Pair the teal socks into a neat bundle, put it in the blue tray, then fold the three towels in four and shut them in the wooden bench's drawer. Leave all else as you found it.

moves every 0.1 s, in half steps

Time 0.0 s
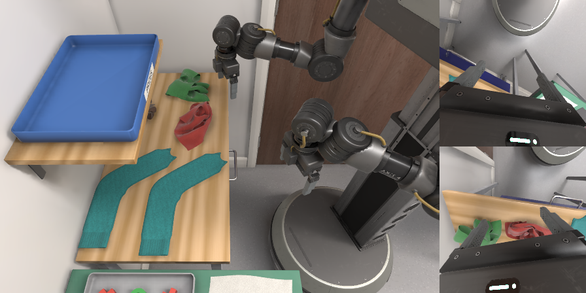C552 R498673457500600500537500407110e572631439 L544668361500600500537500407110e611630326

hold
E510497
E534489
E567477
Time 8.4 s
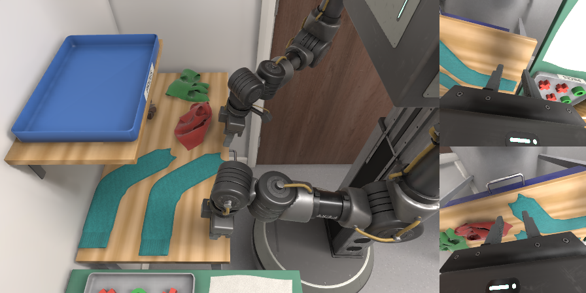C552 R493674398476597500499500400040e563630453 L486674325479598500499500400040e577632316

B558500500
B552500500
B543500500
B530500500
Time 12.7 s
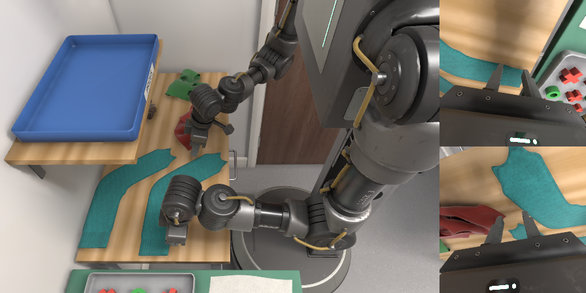C552 R471687398476597500499500400040e537642454 L462687325479598500499500400040e551644316

R488502498 L478502501
R482502496500500498500 L469504502
R478504495500500498500 L460504501
R474506497500500498500 L451504501
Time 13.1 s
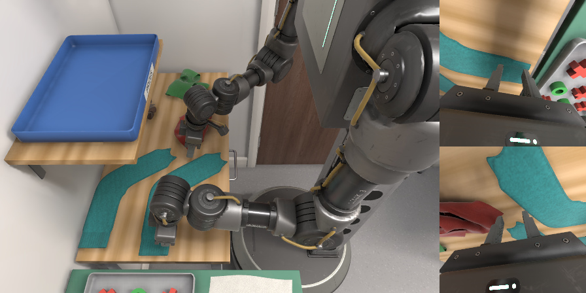C552 R467688397478597501499500400040e535642450 L455688325479598500499500400040e544644317

R470506496498500498500 L443506502
R466506495499500496500 L439508504
R465508493 L433506503
R463508493500500498497 L431506503500500500497
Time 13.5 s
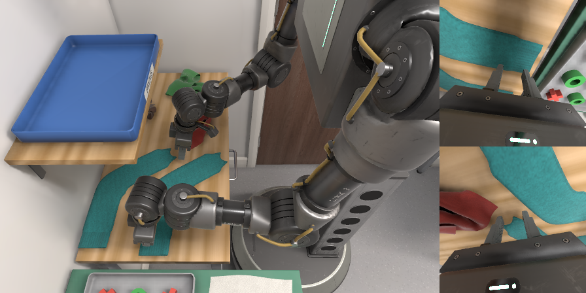C552 R460689396480598500499500400040e532641444 L444689326480598500499500400040e532642317

R463508493500500498500 L429506502
R462506495501500496500 L427506502
R462506495 L427506502
R465508493500500498500 L431506503
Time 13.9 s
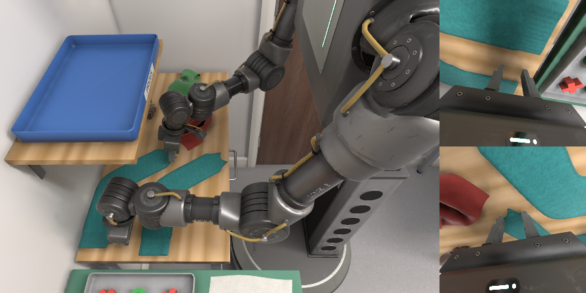C552 R452691395482598500499500400037e527639438 L428691327480598500499500400037e517636318

R465508493500500498500 L433506501
R467506493500500498500 L437506502
R468504496500500498500 L441506502
R472504496501500496500 L447504503
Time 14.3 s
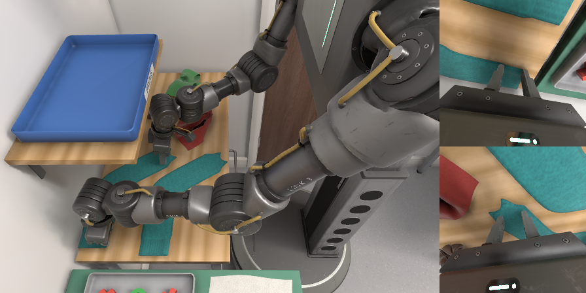C552 R444692393484599500499500400037e521636433 L413693327480598500499500400037e502629319

R476504497 L458502500
R482504498498500498500 L466502499
R488502496 L474502500
R492502499 L484500502
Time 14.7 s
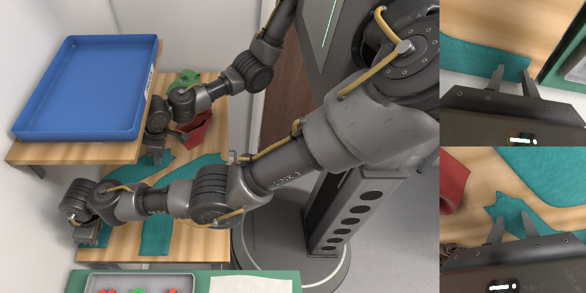C552 R441693393486599500499500400037e517634430 L407693327480598500499500400037e493622319

hold
hold
hold
R500502500 L498504500
R500506500 L496508499
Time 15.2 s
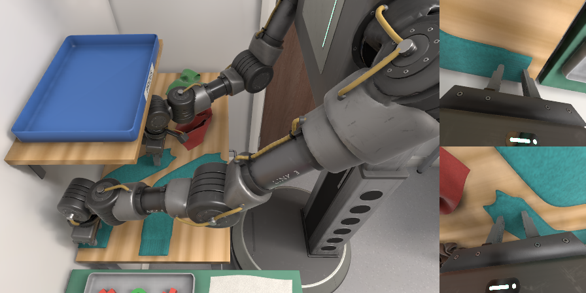C552 R441693393486599500499500400037e517634430 L406693327479598500499500400037e492621320

R500510500 L494510501
R500514502 L494512501
R502514502 L490514501
R502514502e495500505 L492514501
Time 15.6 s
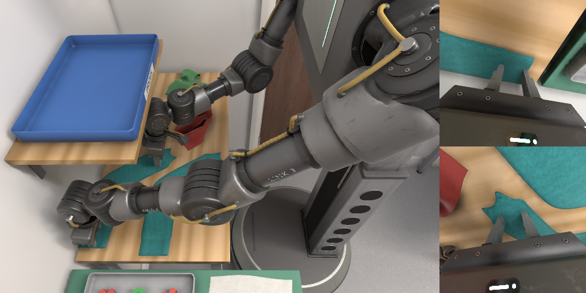C552 R440696393486599500499500400037e517634429 L404696327479598500499500400037e489618320

R500512502500500498497 L494512501500500500497
R500514502 L496514501500500500509
R500514502
hold
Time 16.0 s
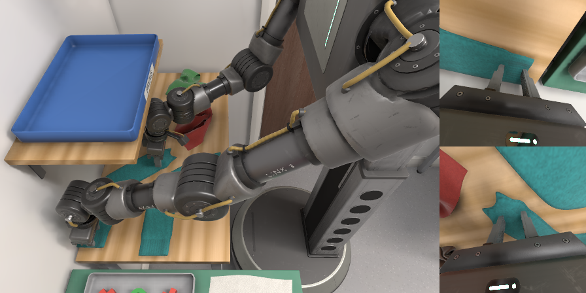C552 R441696393486599500499500400034e515633430 L403696328479598500499500400036e486615320

hold
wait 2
R500514502500500500503
hold
hold
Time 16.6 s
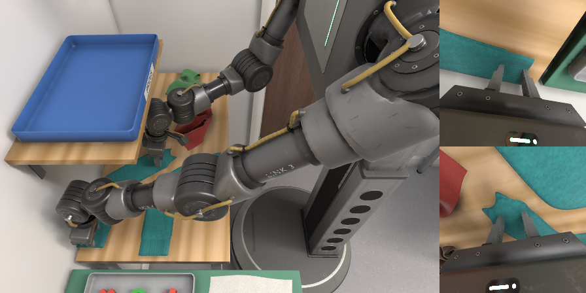C552 R441696393485599500499500400037e516634430 L403696328479598500499500400036e486615320

R500510502500500498497 L500510500
R500506502500500498494 L500506500500500500496
R500504502
hold
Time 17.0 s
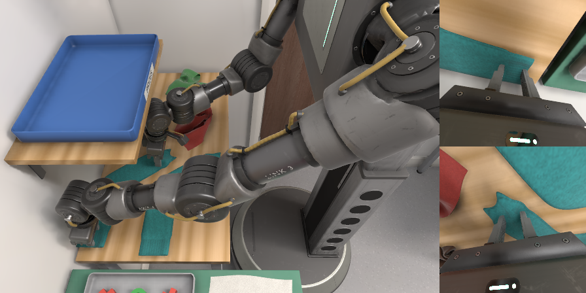C552 R440696393486599500499500400031e516634430 L403696328479598500499500400032e487616320

hold
hold
R500506502500500500497 L502506498500500498496
hold
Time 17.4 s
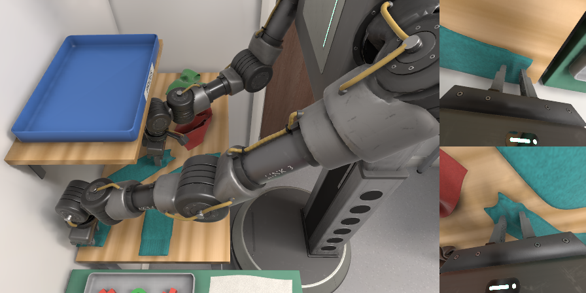C552 R440696393486599500499500400028e516634430 L403696328479598500499500400028e487616320

hold
hold
R500504500500500500496 L500506500500500500495
hold
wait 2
